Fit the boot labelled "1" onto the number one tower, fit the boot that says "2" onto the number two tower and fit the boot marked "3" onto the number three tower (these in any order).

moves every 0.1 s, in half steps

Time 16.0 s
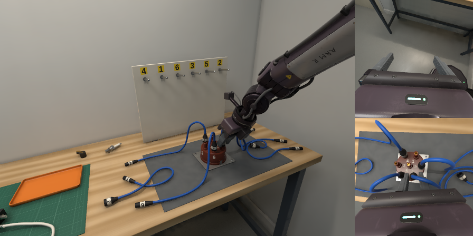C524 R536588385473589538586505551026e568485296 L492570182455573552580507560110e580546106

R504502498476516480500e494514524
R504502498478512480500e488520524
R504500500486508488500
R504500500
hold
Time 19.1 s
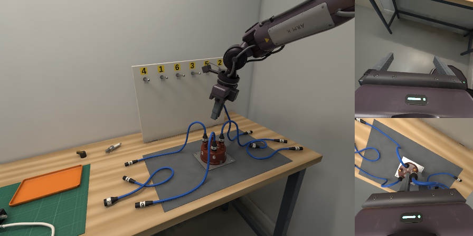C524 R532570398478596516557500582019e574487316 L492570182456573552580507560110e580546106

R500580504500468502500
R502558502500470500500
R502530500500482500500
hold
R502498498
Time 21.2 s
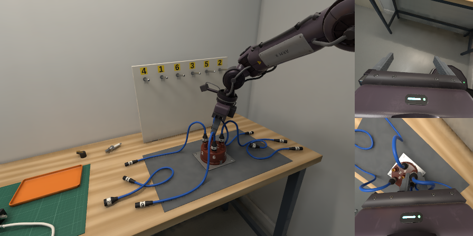C524 R531583399475596511539500592019e571494321 L493570182455573552580507560110e580546106

hold
hold
hold
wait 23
R500506500502498500500
R500514500
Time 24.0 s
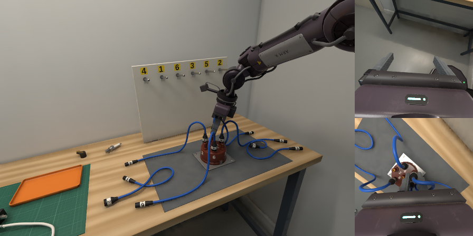C524 R531584399475596511538499592019e571495321 L493570182455573552580507560110e580546106

R500518500500498500500
R502518500
R502520500
R502524500e500508508
R502526500
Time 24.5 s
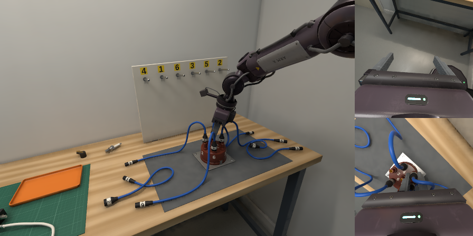C524 R531588399474596512538499593019e570496322 L493570182455573552580507560110e580546106

R502530500
R502532500498500498500
R502540500
hold
hold
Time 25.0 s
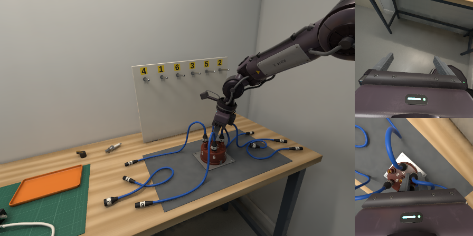C524 R531591399474596512537499593019e570498323 L493570181455573552580507560110e580545106

R502518500
R502504500
R502496500
R502488500500500500500
hold
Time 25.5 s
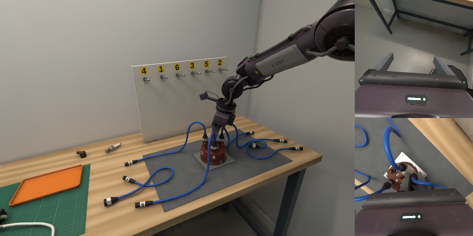C524 R531591399475596511538500593019e570497323 L492570182456573552580507560110e580546106

hold
hold
hold
R502494500
R502498500500500500510
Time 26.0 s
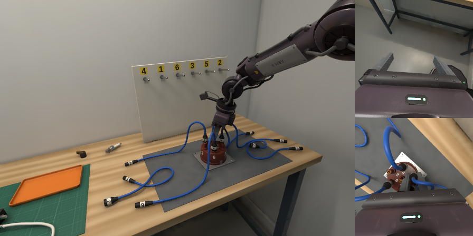C524 R531591399475596511538500593019e570497323 L493569182455573552580507560110e580546106

R502500500500500500508
hold
hold
hold
hold
R502498498
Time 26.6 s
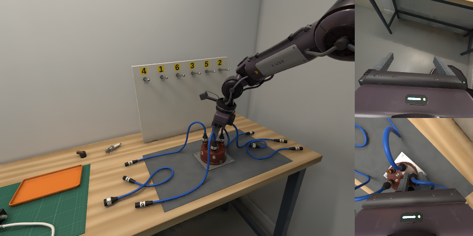C524 R531591399475596511538500593027e570498323 L493570182455573552580507560110e580546106

R506484496
R510466496
R516448494
R520434492
R522428490
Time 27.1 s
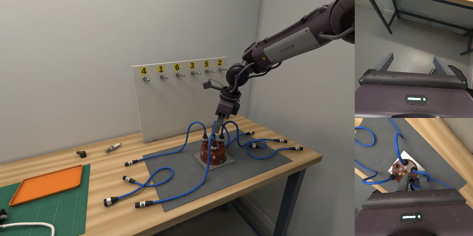C524 R534579397474596511538499593027e572492320 L493570182456573552580507560110e580546106

R518430496502498500500
R494442514508494504500
R468454530514492508500
R434466528516490512500
R408474518518486512500
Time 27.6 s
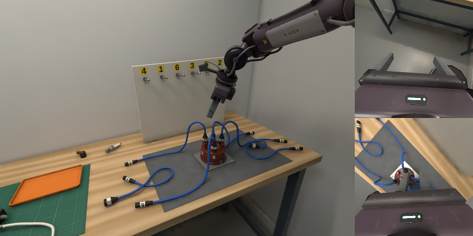C524 R525565402467593519531492595027e574488318 L493570182455573552580507560110e580546106

R396486500518486512500
R392498482516484512500
R396506472514484512500e460532482
R398512464512482514500e454542480
R402520458510480514500e458542480
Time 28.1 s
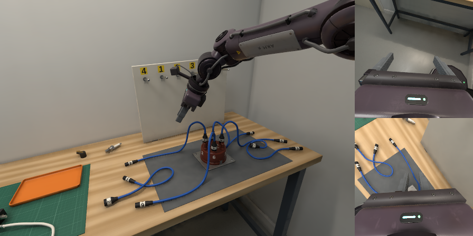C524 R495567396454585524517482597027e565496314 L493570182455573552580507560110e580546106

R406524452508480514500e460544480
R410526448506480514500
R412530444506478512500
R416532442504478514500
R420534438502476514500e474550490
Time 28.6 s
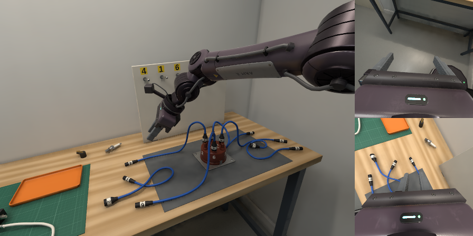C524 R470575381439578517500478598027e556507309 L492570182456573552580507560110e580546106

R426538434500476512500e476552494
R432542428498476512500e480548496
R440542424498474514500e480552488
R446546418496474514500e480556490
R458550412492474512500
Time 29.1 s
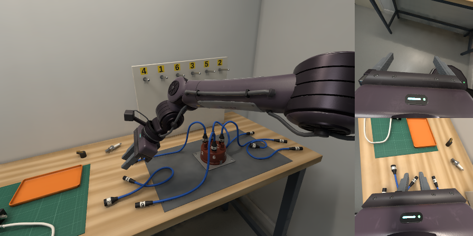C524 R452588359429570499478479595027e550520306 L492570182456573552580507560110e580546106

R470548414490474512500
R486540426490474512500
R500528444490476510500
R504514470492484506500
hold
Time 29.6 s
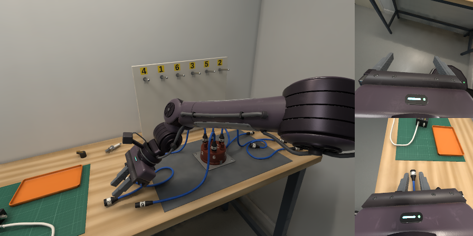C524 R449596344426564480462484591027e549528306 L492570182456573552580507560110e580546106

hold
hold
R496514498
R486528496e500540508
R484534496500502500500e498542510
R486528494
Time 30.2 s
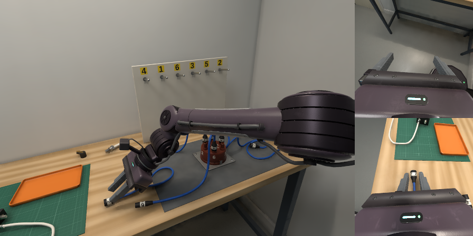C524 R446601343426564480462484591027e549533308 L492570182455573552580507560110e580545106

R492520498
R494512498500500502500
hold
hold
hold
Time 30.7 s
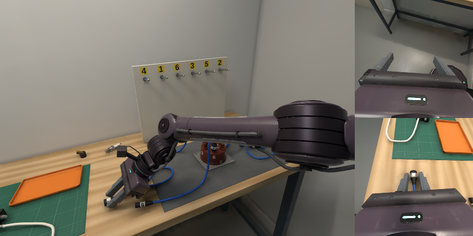C524 R444605343425563480462484591027e549537310 L492570182456573552580507560110e580546106

R504498500500500500473
hold
hold
hold
R504496500
R504480500
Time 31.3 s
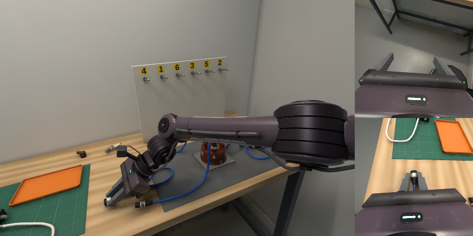C524 R444605343425564480462484591019e549537310 L492570182456573552580507560110e580546106

R502458500
R502438500
R504430498
R506452498
hold
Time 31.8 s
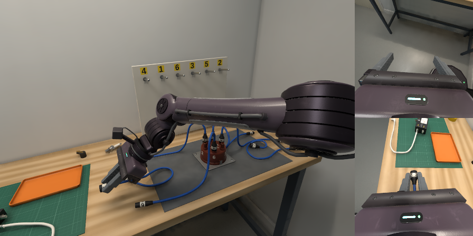C524 R444591343425564480462484591019e549529307 L493570182455573552580507560110e580546106

hold
R502500502
hold
R508496502500500498500
R524494510508500488500
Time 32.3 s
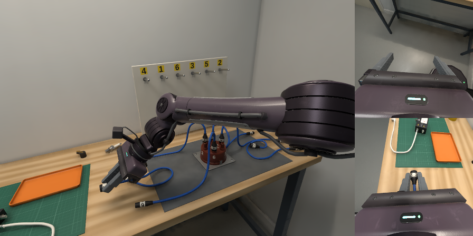C524 R444591343426564480462484591019e549529308 L492570182456573552580507560110e580546106

R542492522516502476500
R558486530520502468500
R568480534520500466500
R574480538520500466500
R574480540518500468500
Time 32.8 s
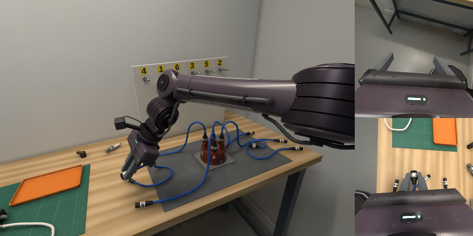C524 R459587351446584494458479588019e549522304 L492570182456573552580507560110e580546106

R574480540518500466500
R574480540518500466500e510482522
R574480538516498466500e516476526
R574480538516498466500e516478528
R574480540516498466500e516484526
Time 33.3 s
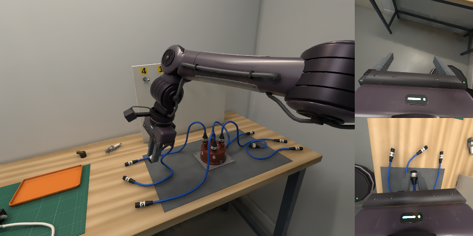C524 R478582362475596509451480585019e552516308 L492570182456573552580507560110e580546106

R574482540516500466500e516486528
R576484538516500466500e514490528
R574484538514498466500e514492524
R574486540514498464500e512490520
R576488540514500464500e508492512
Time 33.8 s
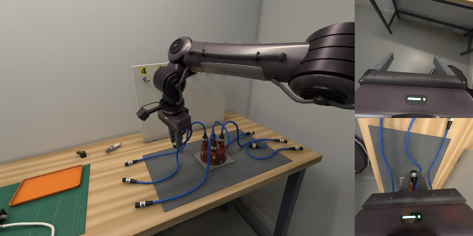C524 R497577373507597523444485581019e556512313 L492570182456573552580507560110e580546106

R578494538514500464500e502498502
R576500538512500464500e498502496
R574506536512500464500
R570514536512500466500
R556524530512500464500
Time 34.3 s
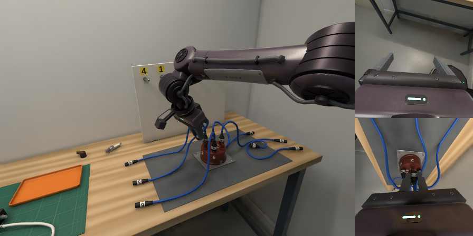C524 R517578384538586534440495580019e555513313 L493570182456573552580507560110e580546106

R538526518510500466500
R520516508506500480500
hold
hold
hold
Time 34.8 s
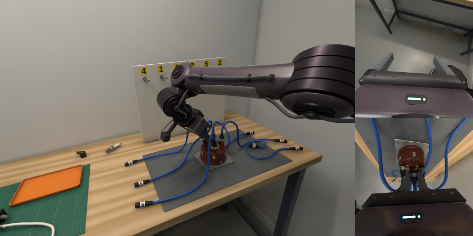C524 R522582386551577537440501580019e554519315 L492570182456573552580507560110e580546106

R504500500
hold
R502504502
R502512502502498500500
R502518502
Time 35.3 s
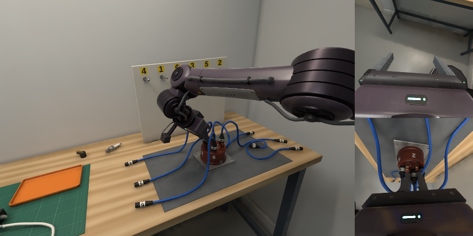C524 R522584387551577538439500579019e554520315 L493570182455573552580507560110e580546106

R502518500500498500500
R502518500
R504526502
R504528502498500502500
R504534502
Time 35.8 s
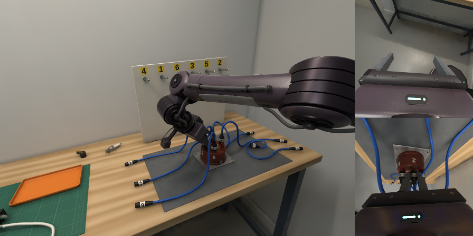C524 R521587386551577539439500579019e553523315 L493570181455573552580507560110e580546106

R506534502496500504500
R506540502494500504500
R506540504
hold
R506520502
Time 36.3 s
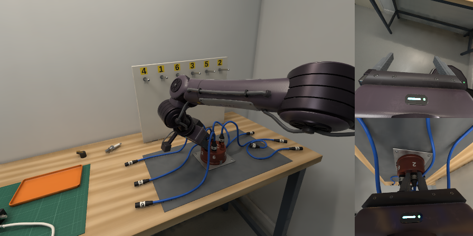C524 R521590386550577539439500579019e553525315 L493570181455573552580507560110e580546106

R506506502498502500500
R506498502
R506490502500500498500
R506486502
hold
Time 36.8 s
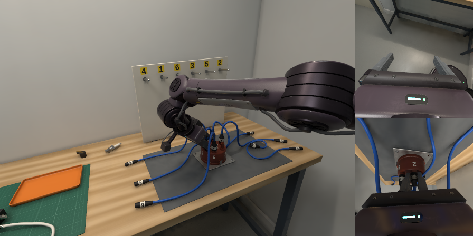C524 R521590386551577538439501579019e553524315 L492570182456573552580507560110e580546106

hold
hold
R504494502
R504500502500500500510
R504502502500500500506
hold
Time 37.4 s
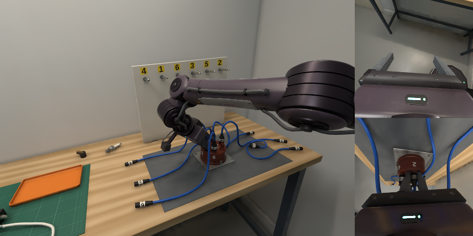C524 R521590386551577538439501579019e553524315 L493569182455573552580507560110e580546106

hold
hold
hold
R502496498
R494486492
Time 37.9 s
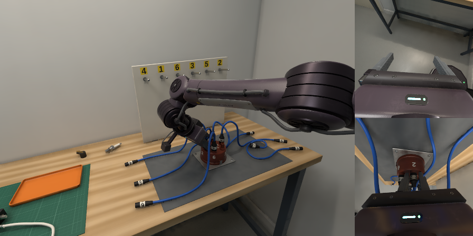C524 R521590387551577538439501579025e553524315 L492570182456573552580507560110e580546106

R486474486
R482464482
R480460482
R478460480
R480458482500500502504
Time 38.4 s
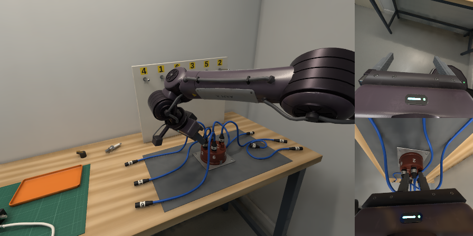C524 R515581382551577538439501579025e554520315 L492570182455573552580507560110e580546106

R492454488498506514500
R506450496496510526500
R524442502496514532500
R538438506496514534500
R552444510494514532500
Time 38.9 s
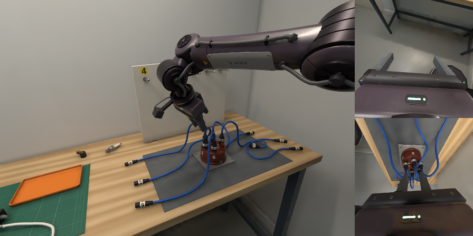C524 R517567381535588532448490585029e558504310 L493570182456573552580507560110e580546106

R564454514494514532500
R572470518494516532500e514454458
R574482522494516532500
R576494524494514532500
R576504526496514532500
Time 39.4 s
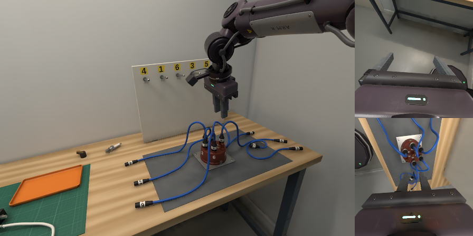C524 R536559386510597523465481592029e562493300 L493570182456573552580507560110e580546106

R576512526496514532500
R574518524496514532500
R572526524496514532500
R570530524494514532500
R568536524494514532500
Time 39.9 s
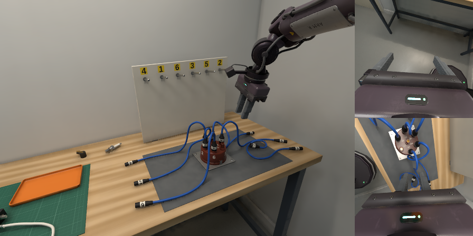C524 R556565393483596520484477596029e567488305 L492570182456573552580507560110e580546106

R564542524496514532500
R560546522496514532500e542492558
R556552520496514532500
R552558518496514532500
R548560516494514532500
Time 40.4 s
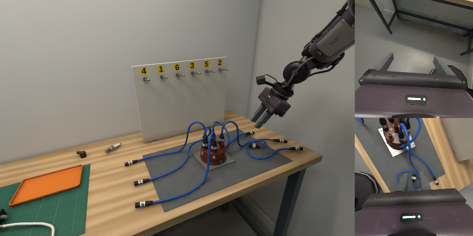C524 R571579399456588520504480598029e579487322 L493570182455573552580507560110e580546106

R540564514494514532500
R532566512496516534500
R522556506496516532500
R514542502496514530500
R506522500498508518500
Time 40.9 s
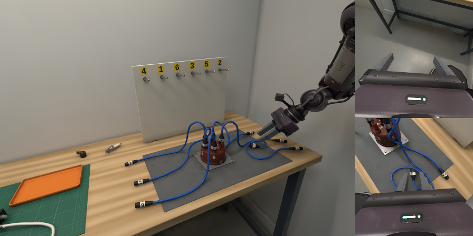C524 R579595402435572524523489597029e595495341 L493569182455573552580507560110e580546106

R504504500500502506500
hold
hold
hold
hold
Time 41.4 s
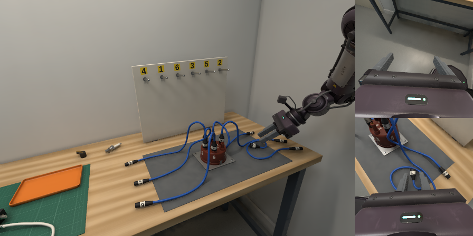C524 R579596402433570524524489597029e597496342 L493570182456573552580507560110e580546106

R492516500
R484532500
R484534504e504516512
R486530504
R490522502
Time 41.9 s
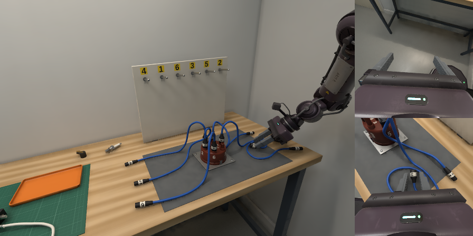C524 R575603403433570524524489597029e597499344 L493570182456573552580507560110e580546106

R492514500
R496508500
R500502500
hold
R502500500498502500471
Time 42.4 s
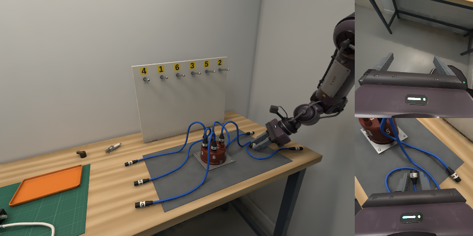C524 R574605403433570524524490597029e597501345 L493570182455573552580507560110e580546106

hold
R502498500500500500500
hold
hold
R500498498
R500496498
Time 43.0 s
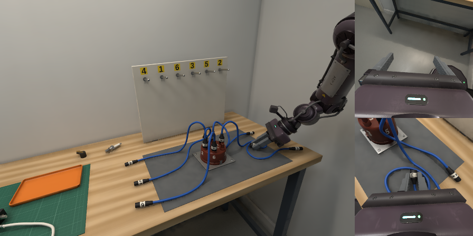C524 R574605403433571524524490597019e597501345 L493569182455573552580507560110e580546106

R502480498
R502460498
R500438498
R500430498
R502452498
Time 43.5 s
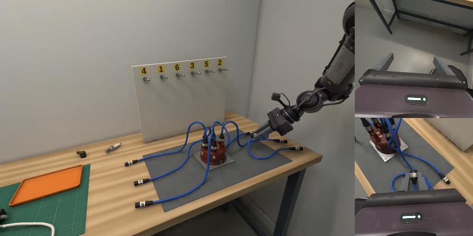C524 R574592403433571524524490597019e595494340 L493570182455573552580507560110e580546106

hold
hold
hold
hold
Re506496500
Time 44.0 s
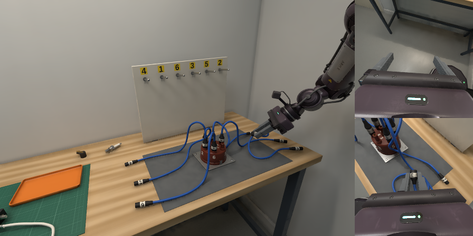C524 R574591403433571524524490597019e595493339 L493569182455573552580507560110e580546106

Re526484500
Re546476498
Re556476498
Re558478496
Re560482496
